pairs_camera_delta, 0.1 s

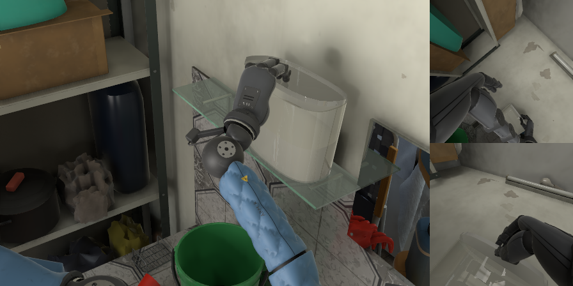R 109 -126 997, 51 -25 82, 10 -93 -35, 0, tips 17 40 123, 24 56 124, 6 54 124, -13 52 120. L -442 -173 920, 98 8 -19, -20 60 -78, 96, tips 17 13 122, 29 -106 124, 6 -107 125, -18 -107 121. Camera 2237, 0 -83 -56

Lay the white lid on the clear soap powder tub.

R: position x=-1 y=-1 z=+0 rotation rx=-6.5 ry=-2.3 rz=+3.4 thumb thumb_x=+5 thumb_y=+35 thumb_z=-19 index index_x=-2 index_y=-21 index_z=-10 middle middle_x=+0 middle_y=-11 middle_z=-6 ring ring_x=+1 ring_y=-4 ring_z=-2 | L: position x=+0 y=+0 z=+0 rotation rx=+0.0 ry=+0.0 rz=+0.0
